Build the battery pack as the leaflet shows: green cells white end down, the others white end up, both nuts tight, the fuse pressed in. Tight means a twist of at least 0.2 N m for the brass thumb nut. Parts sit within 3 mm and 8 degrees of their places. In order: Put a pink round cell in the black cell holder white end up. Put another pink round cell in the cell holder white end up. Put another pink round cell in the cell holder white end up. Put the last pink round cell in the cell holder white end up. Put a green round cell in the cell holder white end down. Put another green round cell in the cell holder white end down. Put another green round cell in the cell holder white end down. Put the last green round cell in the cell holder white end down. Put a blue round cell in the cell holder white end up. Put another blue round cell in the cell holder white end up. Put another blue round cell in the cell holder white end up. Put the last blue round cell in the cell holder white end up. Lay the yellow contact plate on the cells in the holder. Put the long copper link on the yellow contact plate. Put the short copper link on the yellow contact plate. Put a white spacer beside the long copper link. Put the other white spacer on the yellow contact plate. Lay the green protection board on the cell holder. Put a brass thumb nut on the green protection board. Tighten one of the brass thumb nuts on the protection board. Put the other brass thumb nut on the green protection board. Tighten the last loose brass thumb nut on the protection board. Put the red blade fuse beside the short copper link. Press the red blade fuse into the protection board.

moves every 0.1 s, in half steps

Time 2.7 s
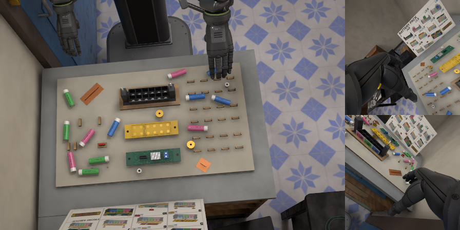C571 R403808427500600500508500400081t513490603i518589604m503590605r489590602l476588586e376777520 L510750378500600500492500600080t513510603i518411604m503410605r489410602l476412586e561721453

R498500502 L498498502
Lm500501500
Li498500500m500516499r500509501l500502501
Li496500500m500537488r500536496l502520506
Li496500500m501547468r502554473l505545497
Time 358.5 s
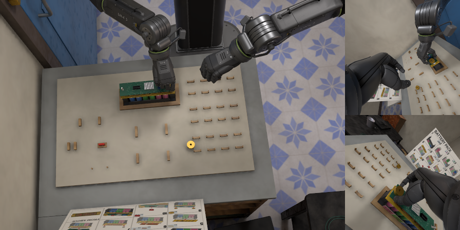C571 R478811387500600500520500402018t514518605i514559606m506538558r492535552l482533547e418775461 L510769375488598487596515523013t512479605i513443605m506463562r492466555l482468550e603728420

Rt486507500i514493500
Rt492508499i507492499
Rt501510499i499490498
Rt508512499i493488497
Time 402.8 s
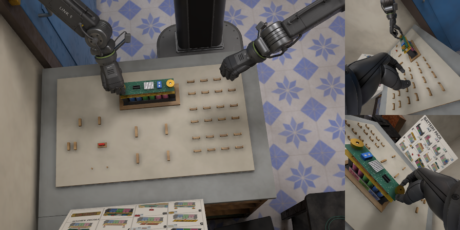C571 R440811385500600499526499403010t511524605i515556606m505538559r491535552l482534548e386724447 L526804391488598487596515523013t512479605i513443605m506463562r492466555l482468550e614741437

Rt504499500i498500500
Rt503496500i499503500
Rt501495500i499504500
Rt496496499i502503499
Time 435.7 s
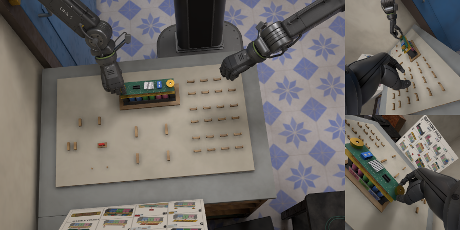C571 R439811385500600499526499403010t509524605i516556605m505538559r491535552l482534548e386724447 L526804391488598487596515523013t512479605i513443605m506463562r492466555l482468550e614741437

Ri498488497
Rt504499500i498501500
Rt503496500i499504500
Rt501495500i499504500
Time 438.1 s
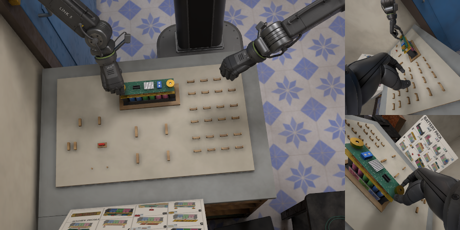C571 R439811385500600499526499403015t515521604i512558606m505538559r491535552l482534548e386724447 L526804391488598487596515523013t512479605i513443605m506463562r492466555l482468550e614741437

Rt491499500i508501500
Rt485504500i514496500
Rt484507500i514493500
Rt491508500i508492500
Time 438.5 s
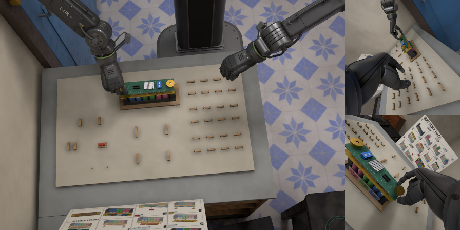C571 R439811385500600499526499403013t501522605i525557606m505538559r491535552l482534548e386724447 L526804391488598487596515523013t512479605i513443605m506463562r492466555l482468550e614741437

Rt500510500i500491499
Rt508512499i494488497
Rt510512498i493488496
Rt509506499i494492497
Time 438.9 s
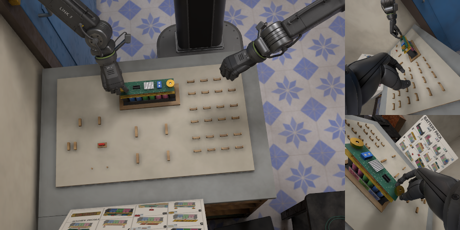C571 R439811385500600499526499403001t501530605i526550605m505538559r491535552l482534548e386724447 L526804391488598487596515523013t512479605i513443605m506463562r492466555l482468550e614741437

Rt510505499i494492497
Ri493492497
Rt511506498i493492496
Rt511507497i493492496
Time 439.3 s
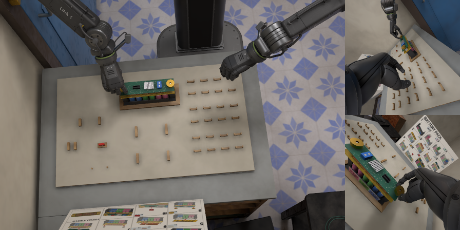C571 R440811384500600499526499403005t503528605i523552606m505538559r491535552l482534548e386724447 L526804391488598487596515523013t512479605i513443605m506463562r492466555l482468550e614741437

Rt511509497i493491496
Rt511510496i494490496
hold
Rt508512496i499488497
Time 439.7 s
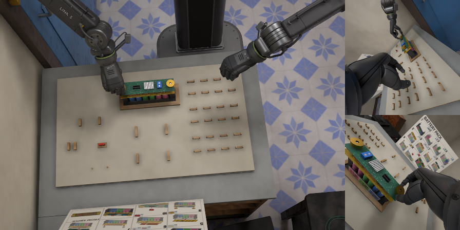C571 R439811385500600499526499403010t511524605i514556605m505538559r491535552l482534548e386724447 L526804391488598487596515523013t512479605i513443605m506463562r492466555l482468550e614741437

Rt503498500i498502500
Rt502495500i498505500
Rt500495500i499504500
Rt494497500i506502500
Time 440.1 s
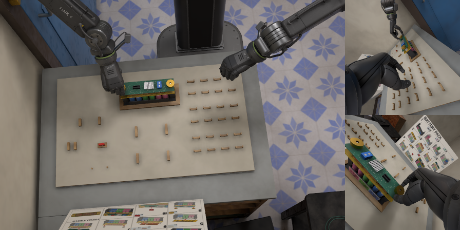C571 R439811385500600499526499403016t515520604i512559605m505538559r491535552l482534548e386724447 L526804391488598487596515523013t512479605i513443605m506463562r492466555l482468550e614741437

R502500502t487502500i512498500
Rt483506500i515494500
Rt488508500i511493500
Rt497509500i504491499
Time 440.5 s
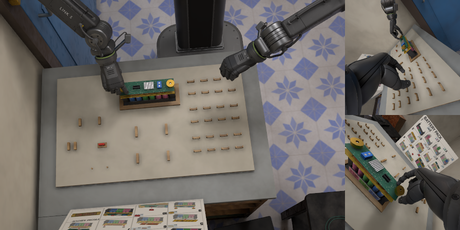C571 R439811385500600499526499403013t501522605i526556606m505538559r491535552l482534548e386724447 L526804391488598487596515523013t512479605i513443605m506463562r492466555l482468550e614741437

Rt506511499i496489498
Rt510512499i493488497
Rt510507499i493491497
hold
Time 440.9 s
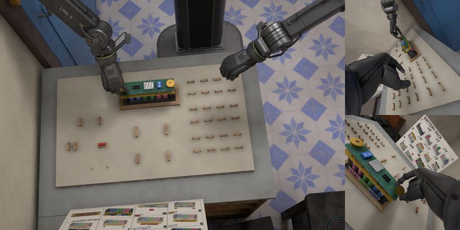C571 R440811385500600499526499403003t501529605i526551606m505538559r491535552l482534548e386724447 L526804391488598487596515523013t512479605i513443605m506463562r492466555l482468550e614741437

Rt510506499i494492497
Rt510507498i493492496
Rt512507497i493492496
Rt512508497i493491496
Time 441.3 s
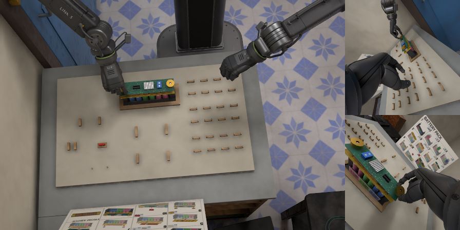C571 R440811385500600499526499403006t503527605i522553606m505538559r491535552l482534548e386724447 L526804391488598487596515523013t512479605i513443605m506463562r492466555l482468550e614741437

Rt512510497i494490497
Rt511511497i495489497
hold
Rt506499500i497501500
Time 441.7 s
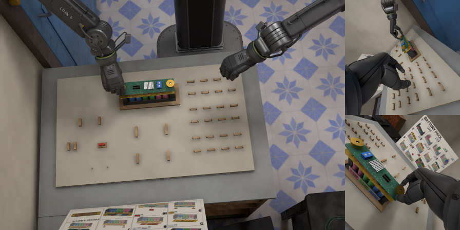C571 R440811385500600499526499403010t512524605i514556606m505538559r491535552l482534548e386724447 L526804391488598487596515523013t512479605i513443605m506463562r492466555l482468550e614741437

Rt504496500i498503500
Rt503495500i498504500
Rt497496499i502503499
Rt489499499i509500499
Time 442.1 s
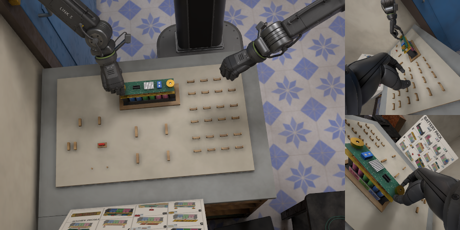C571 R440811385500600499526499403017t515520605i513560606m505538559r491535552l482534548e386724447 L526804391488598487596515523013t512479605i513443605m506463562r492466555l482468550e614741437

Rt484504500i515496500
Rt485508500i514493500
Rt493509500i507492500
Rt502511500i498490499
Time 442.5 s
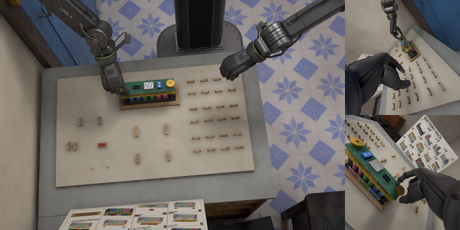C571 R439811385500600499526499403008t498525605i529554605m505538559r491535552l482534548e386724447 L526804391488598487596515523013t512479605i513443605m506463562r492466555l482468550e614741437

Rt509512499i493488497
Rt511508499i493490497
hold
Rt509506499i494492497
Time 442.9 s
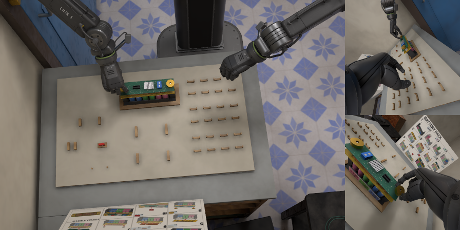C571 R440811385500600499526499403002t501529605i526550605m505538559r491535552l482534548e386724447 L526804391488598487596515523013t512479605i513443605m506463562r492466555l482468550e614741437

Rt510506499i494492497
Rt511506498i493492496
Rt513507497i493492496
Rt513508497i493491496
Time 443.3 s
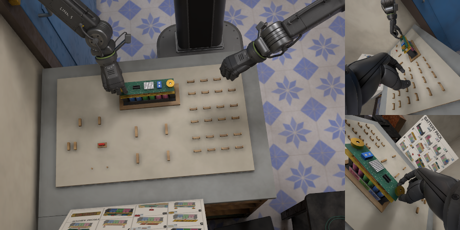C571 R440811385500600499526499403006t504527604i521553605m505538559r491535552l482534548e386724447 L526804391488598487596515523013t512479605i513443605m506463562r492466555l482468550e614741437

Rt513509497i494490497
hold
Rt508499500i496501500
Rt506497500i497503500
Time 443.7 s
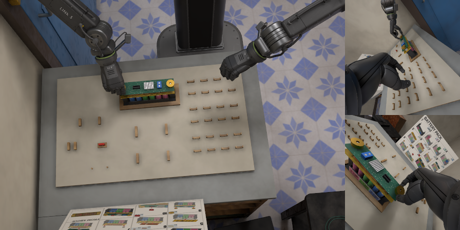C571 R440811385500600499526499403010t510524604i514555606m505538559r491535552l482534548e386724447 L526804391488598487596515523013t512479605i513443605m506463562r492466555l482468550e614741437

Rt505495500i498505500
Rt500496500i500503500
Rt493498500i507501499
Rt486503500i513497499
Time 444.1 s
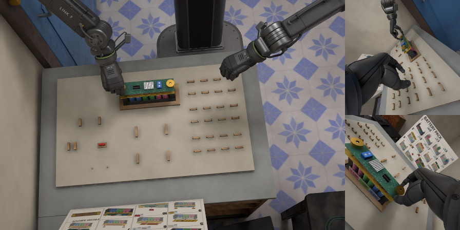C571 R439811385500600499526499403017t514519604i513560606m505538559r491535552l482534548e386724447 L526804391488598487596515523013t512479605i513443605m506463562r492466555l482468550e614741437

Rt484507500i515493500
Rt489508500i509493500
Rt498510499i501491499
Rt507512499i495489498
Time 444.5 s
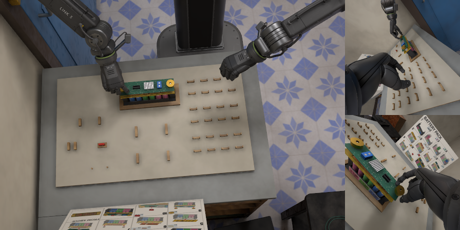C571 R440811385500600499526499403006t498527605i528552605m505538559r491535552l482534548e386724447 L526804391488598487596515523013t512479605i513443605m506463562r492466555l482468550e614741437

Rt510512499i493488497
Rt510506500i494491498
Ri494492497
Rt510505499
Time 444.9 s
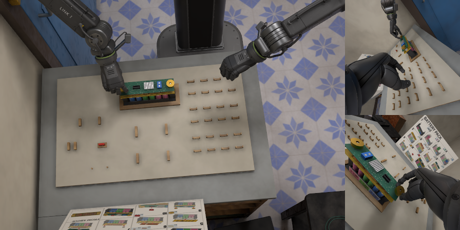C571 R440811385500600499526499403002t501530604i525551606m505538559r491535552l482534548e386724447 L526804391488598487596515523013t512479605i513443605m506463562r492466555l482468550e614741437

Rt511506498i493492496
Rt513506497i493492496
Rt514507497i493492496
Ri493491497
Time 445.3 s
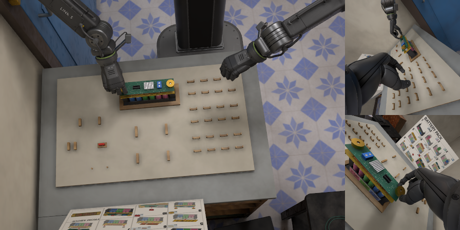C571 R440812385500600499526499404006t502527603i519554605m505538559r491535552l482534548e386724446 L526804391488598487596515523013t512479605i513443605m506463562r492466555l482468550e614741437

Rt515509498
hold
Rt510507499i499491498
Rt509499500i499499499
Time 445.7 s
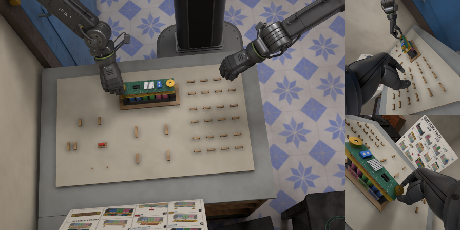C571 R439812384500600499526499403007t507526604i513555606m505538559r491535552l482534548e386724447 L525804391488598487596515523013t512479605i513443605m506463562r492466555l482468550e614741437

Rt509493501i498505500
Ri498506500
Rt504496500
Rt499498500i501502500
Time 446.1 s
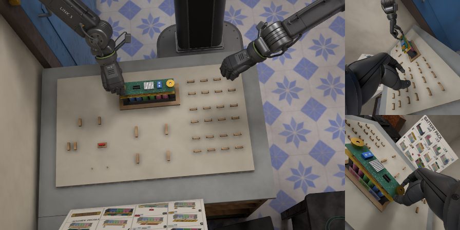C571 R440811385500600499526499403017t515519604i512560606m505538559r491535552l482534548e386724447 L526804391488598487596515523013t512479605i513443605m506463562r492466555l482468550e614741437

Rt498499500i502501500
Rt501500500i499500500
Rt499500500i499500500m500499501r500500501
Rt499499500m500499503r500499503l500499502
Ri501500500m500499503
R502496502l500499502
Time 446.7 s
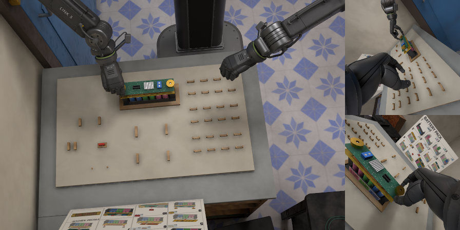C571 R440811385500600499526499403018t513518604i512561606m505537561r492534555l482533549e386724447 L526804391488598487596515523013t512479605i513443605m506463562r492466555l482468550e614741437

R502486502
R502472502m500500501
R500454502
R500446502
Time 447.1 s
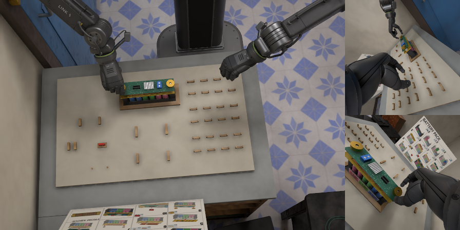C571 R440808385500600499526499403018t513518604i513561606m505537562r491534555l482533550e385722448 L526804391488598487596515523013t512479605i513443605m506463562r492466555l482468550e614741437

R502450502
R502462502
R502476502
hold
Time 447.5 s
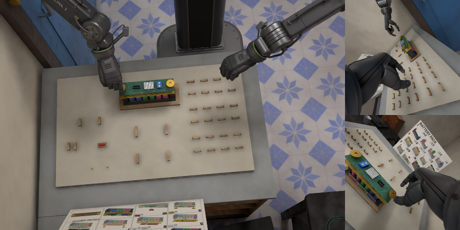C571 R440801385500600499526499403018t513518604i513561606m505537562r491534555l482533550e384720450 L526804391488598487596515523013t512479605i513443605m506463562r492466555l482468550e614741437

hold
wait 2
Lt500501500i500497501m499500502
Lt500509501i500488502m499499513
Lt500521501i502480501m498485532
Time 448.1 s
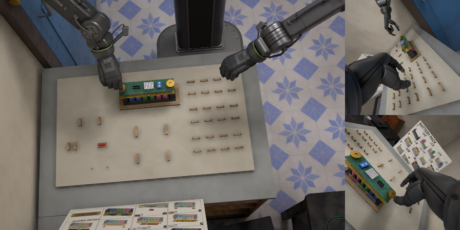C571 R440800385500600499526499403018t513518604i513561606m505537562r491534555l482533550e383719450 L526804391488598487596515523017t512481605i513438606m505464566r492466555l482468550e614741437

Lt500527499i505475499m499459540
Lt500523497i505480498m499449529
Li506488497m502466511
Lm502480500
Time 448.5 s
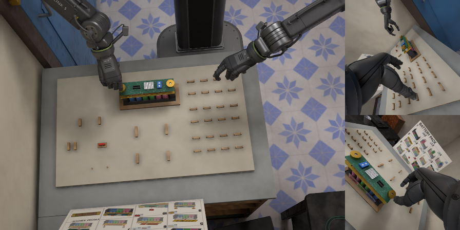C571 R440800385500600499526499403018t513518604i513561606m505537562r491534555l482533550e383719450 L526804391488598487596515523080t512508604i518414605m504418606r492466555l482468550e614741437

Li502497499
Lm500495500
hold
Rt499497501i500505501m499500505
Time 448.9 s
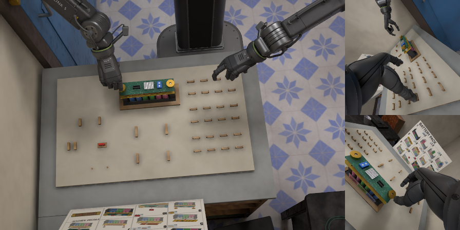C571 R440800385500600499526499403018t513518604i513561606m505537562r491534555l482533550e383719450 L526804391488598487596515523080t512510603i520412605m505410605r492466555l482468550e614741437

Rt499488501i500514501m499504519
Rt500480500i502520500m498524536
Rt500479499i505518499m498542536
Rt501485499i505515498m500548523
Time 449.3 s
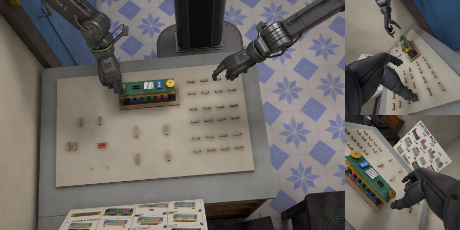C571 R440800385500600499526499403055t513500605i515580606m503556598r491534555l482533550e383719450 L526804391488598487596515523080t512510603i520412605m505410605r492466555l482468550e614741437

Rt500490498i505509498m502533507
Rt500494498
Rm501505500
hold
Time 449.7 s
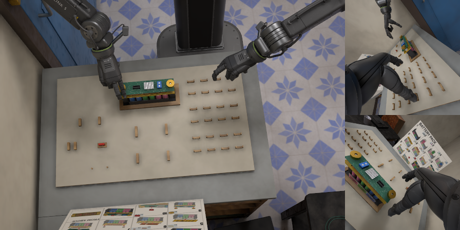C571 R440800385500600499526499403081t513490603i520589604m505589605r491534555l482533550e383719450 L526804391488598487596515523080t512510603i520412605m505410605r492466555l482468550e614741437

R502500502500496502500t500509501i500495501m500494500 L496498501500498500500t500490501i500505501m500505500
R502504502499490504500t500515502i500489501m500488500 L482498501500494500500t500485501i500511501m500511500
R504508501499478506500t500517501i500488500 L463498501500488498500t500485501i500511500m500512500
R504512501498464510500t500513500m500488500 L441496499501478496500t500487500m500512500
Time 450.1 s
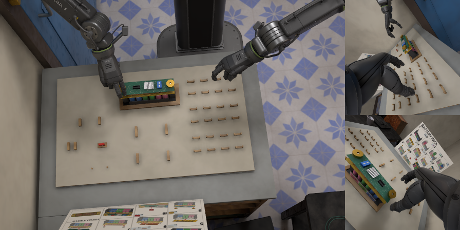C571 R440801385498600499531500405063t513502605i519578606m505579605r491534555l482533550e384719450 L523804391489598487596515526063t512497604i520423606m505420605r492466555l482468550e613743436

R504514501496454511500t500512500i500493499m500488500 L421496497502466492500t500487500i500507499m500512500
R504516503493450513500t500506500i500489500m500488500 L405494494502452492500t500493500i500511500m500512500
R503518505494454511500t500506500i500488500m500490500e505498487 L398492493502442490500t500494500i500512500m500511500
R502518502494466509500t500504500i500495500m500495500e505496485 L393492494502436490500t500497500i500501500m500501500
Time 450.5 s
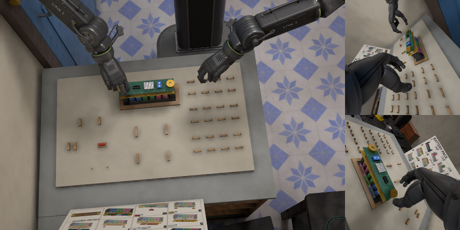C571 R440804385492600495555500416040t513513604i520566605m505565606r491534555l482533550e384719449 L509804390497599487588509547040t512486604i520434606m505434605r492466555l482468550e600754433

R502514502497478506500i500496500m500497500 L392492491502434490500t501490499i500500499m500501499r500500498l500500498
R502508502t500503500m500498499 L390492491504434491500t500498500i500503500m500502500r500501500l500499500
Rt499500500i500499500m501499500 L393496494503440493500i500504500
Rt500502500i500499500m500498500 L401498495503448493500i500501500m500501500r500500501l500500501
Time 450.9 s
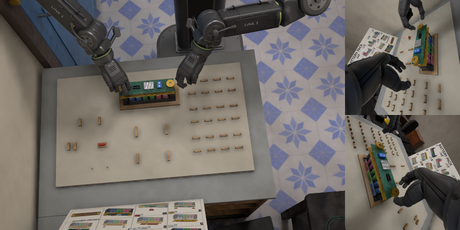C571 R440806384490599493563501422033t513516604i520563605m505562605r491534555l482533550e385719447 L491803388506599491566503575033t513482604i520436605m505436605r492467555l482467550e577764431

Rt500501500m501500500 L419506499503460494500i500502500m500501500
Rt501500500 L443514501501474496500i500501500m500501500
Rm500501500 L465516501500486498500
Rt500499500
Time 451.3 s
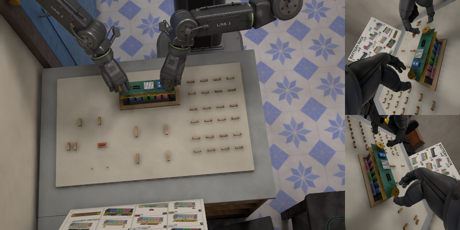C571 R440806385491599493563501422033t513517605i520562605m506562605r491534555l482533550e385719447 L480805388510599494551500586033t512483604i520438605m505437605r492466555l482467550e561767431

hold
hold
hold
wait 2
L502500502
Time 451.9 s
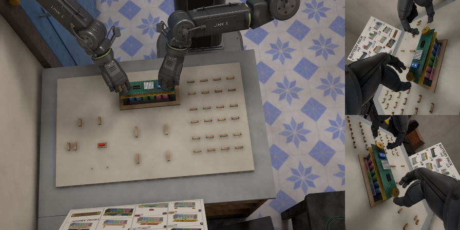C571 R440806385490599493563501422033t513516605i520562605m505562605r491534555l482533550e385719447 L479806387511599494550500586033t512483604i520438605m505438605r492466555l482467550e560767431

R504498501 L504500501
L506500501
hold
hold
hold
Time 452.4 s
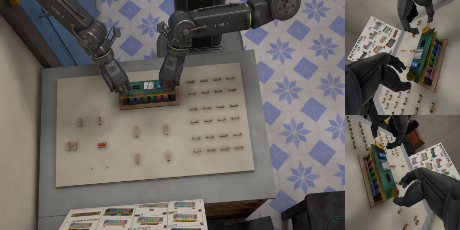C571 R440806384490599493563501422033t513516605i520562605m505562605r491534555l482533550e385719447 L480806387510599494550500586033t512483604i520438605m505438605r492466555l482467550e560767431

R503510505 L502510502
R503520505 L503520505e500502500
R503526505 L503526505e502502502
R502524502 L506524503
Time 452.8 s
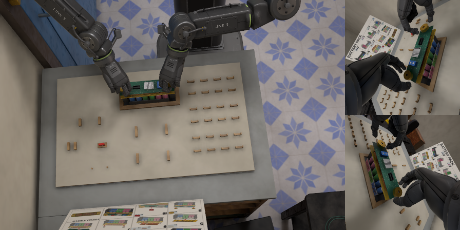C571 R440809385490599493563501422033t513516605i520562605m505562605r491534555l482533550e385720446 L480809388511599494550500586033t512483604i520438605m505438605r492466555l482467550e560767431

R502516502 L504516503
L504508503
hold
hold
L498502502
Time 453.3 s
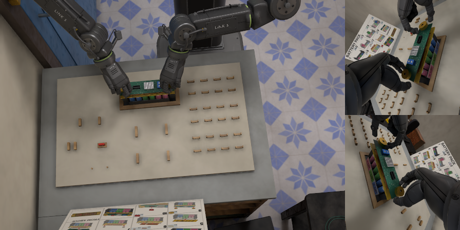C571 R440811385490599493563501422033t513516605i520562605m505562605r491534555l482533550e386721445 L480811388511599494550500586033t512483604i520438605m505438605r492466555l482467550e561767432

L493504503
L493504503
hold
hold
